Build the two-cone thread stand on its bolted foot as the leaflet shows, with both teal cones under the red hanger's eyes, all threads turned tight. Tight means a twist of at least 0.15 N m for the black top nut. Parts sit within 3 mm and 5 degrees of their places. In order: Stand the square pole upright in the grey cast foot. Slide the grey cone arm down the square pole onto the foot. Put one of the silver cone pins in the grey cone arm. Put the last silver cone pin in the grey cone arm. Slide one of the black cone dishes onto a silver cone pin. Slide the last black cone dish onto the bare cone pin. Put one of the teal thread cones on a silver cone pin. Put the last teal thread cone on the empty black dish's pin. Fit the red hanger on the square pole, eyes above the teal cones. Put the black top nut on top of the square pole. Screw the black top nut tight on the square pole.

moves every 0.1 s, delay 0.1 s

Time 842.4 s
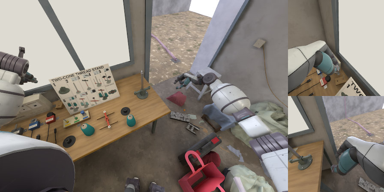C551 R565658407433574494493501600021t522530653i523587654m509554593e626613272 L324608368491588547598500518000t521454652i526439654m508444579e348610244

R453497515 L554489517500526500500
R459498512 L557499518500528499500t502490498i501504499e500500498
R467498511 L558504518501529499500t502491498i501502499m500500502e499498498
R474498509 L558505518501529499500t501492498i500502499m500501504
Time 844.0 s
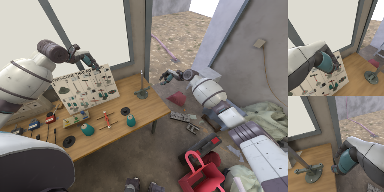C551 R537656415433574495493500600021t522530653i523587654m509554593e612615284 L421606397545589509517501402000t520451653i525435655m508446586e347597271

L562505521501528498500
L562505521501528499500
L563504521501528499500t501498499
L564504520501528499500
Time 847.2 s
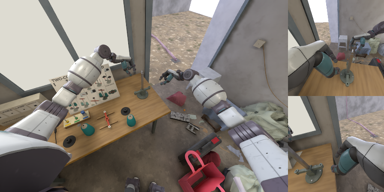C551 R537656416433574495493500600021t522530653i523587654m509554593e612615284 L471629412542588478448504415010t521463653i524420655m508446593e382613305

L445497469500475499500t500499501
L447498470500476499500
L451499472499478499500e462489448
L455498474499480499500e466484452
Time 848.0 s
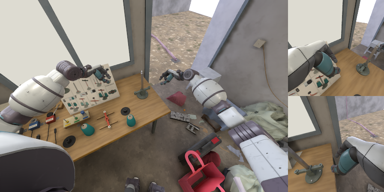C551 R537656416433574495493500600021t522530653i523587654m509554593e612615284 L430626389549586510512505401009t521462654i523420655m508446593e348605260

L448499471499476499500e509524448
L445497469499474500500e510519449
L445500468499474500500e513519452
L445499468499474500500
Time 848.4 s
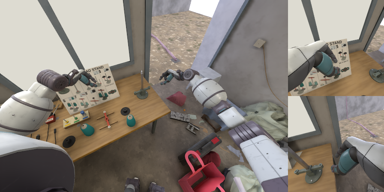C551 R537656415433574495493500600021t522530653i523587654m509554593e612615284 L409625377545585526544504410009t521462654i523420655m508446593e352616237

L445500468499474500500
L446499469499473500500
L446499469498473500500
L446500469498474500500e517512476
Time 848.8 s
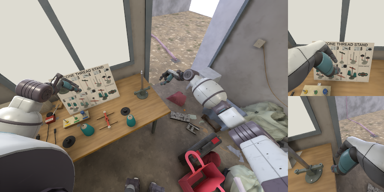C551 R537656415433574495493500600021t522530653i523587654m509554593e612615284 L386623364534584542574503433009t521462654i523420655m508446593e359624219

L446501469499474500500e517511479
L446502469499473500500e517511484
L446505469498473500500e515511488
L449506471498474500500e514511492
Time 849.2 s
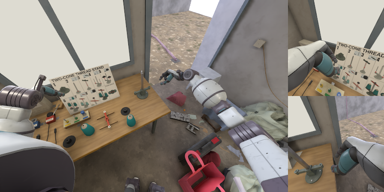C551 R537656416433574495493500600021t522530653i523587654m509554593e612615284 L362623352517584551594502465009t521462654i523420655m508446593e367629210

L452510473498476500500e513510495
L459512477499479499500e512509497
L466516481499483499500
L475519486499487500500
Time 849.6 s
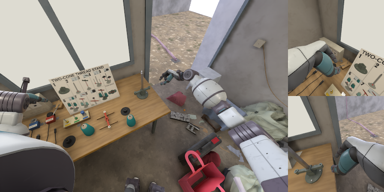C551 R537656416433574495493500600021t522530653i523587654m509554593e612615284 L341625340501584554600500499009t521462654i523420655m508446593e372632207

L485521492499492500500
L493517496498496500500
hold
hold
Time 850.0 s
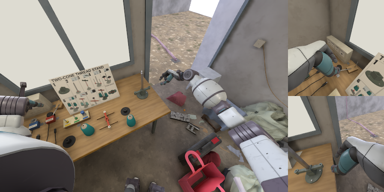C551 R537656415433574495493500600021t522530653i523587654m509554593e612615284 L334632336494585553599500511009t521462654i523420655m508446593e376635205

hold
hold
L500501500
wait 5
L501504501496505500500
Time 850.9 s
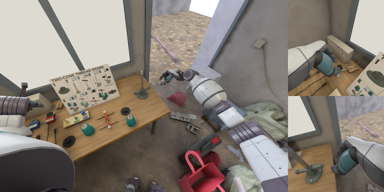C551 R537656415433574495493500600021t522530653i523587654m509554593e612615284 L333632336494585552599500512009t521462654i523420655m508446593e376635206

L501509502491510500500e482485497
L501511502487514500500e475479497
L502512502486517499500e474477498
L502512502486518499500e475477497
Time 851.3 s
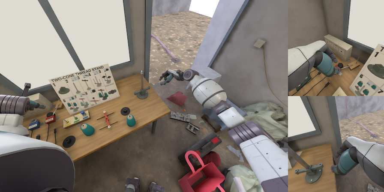C551 R537656415433574495493500600021t522530653i523587654m509554593e612615284 L334636336499590543600501500009t521462654i523420655m508446593e370630205

L502511501487519499500e477477499
L502509500487519499500e477476500
L502509500488519499500e479477500
L502509500489520499500e480476501
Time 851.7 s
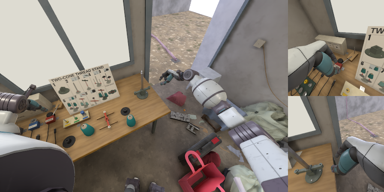C551 R537656415433574495493500600021t522530653i523587654m509554593e612615284 L336641335509597522596497473009t521462654i523420655m508446593e360620204

L501509499489520499500
L501507498490520499500
L501507498491520498500
L501506499491521498500
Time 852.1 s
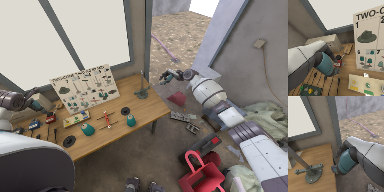C551 R537656416433574495493500600021t522530653i523587654m509554593e612615284 L337645335514599502584490447009t521462654i523420655m508446593e352611205

L500506499492521499500
L499506498493521499500
L499505498494521498500
L499505498495522498500e489482503
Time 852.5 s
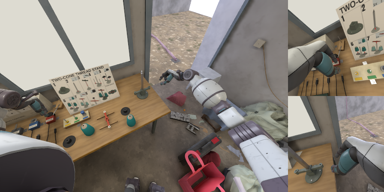C551 R537656416433574495493500600021t522530653i523587654m509554593e612615284 L337648334513598486564481426009t521462654i523420655m508446593e346603206

L499505499495522498500
L498505499496522498500
L498504500497522498500
L497504499498522499500
